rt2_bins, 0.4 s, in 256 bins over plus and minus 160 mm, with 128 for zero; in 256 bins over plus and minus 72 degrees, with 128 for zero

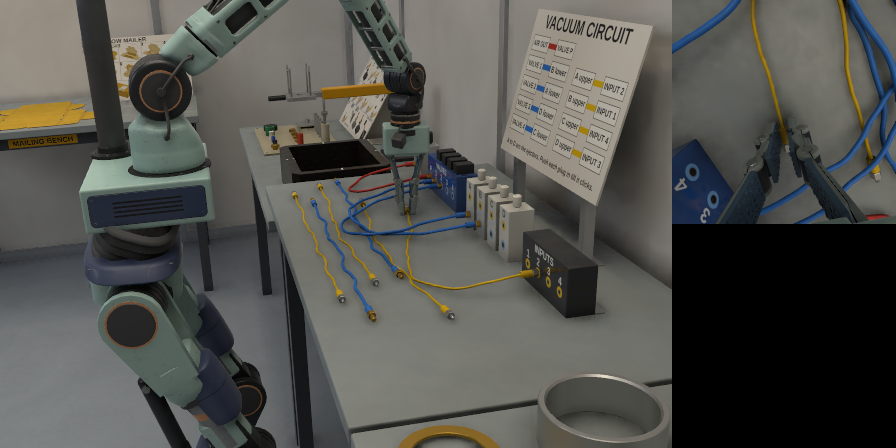R 519 154 21, 0 0 -100, -98 18 0, 10. Base. Camera 92 -1393 564, 16 93 -34, 98 -19 -5

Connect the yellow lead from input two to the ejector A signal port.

0 128 125 157 128 128 113 254 128 128 128
